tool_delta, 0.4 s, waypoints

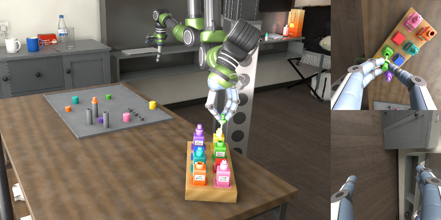R -65 454 2176, -33 77 54, -40 -63 66, 126, tips 0 -75 146, 12 74 147, -12 74 147. L 174 393 986, 7 100 4, -88 8 -47, 7, tips 0 12 145, 12 -12 147, -12 -13 147. Base. Camera 574, 1 36 93, 100 -2 0

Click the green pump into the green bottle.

R500500500500500499500 L501501518501500500493t500494498i500506497m500507498 B500500500
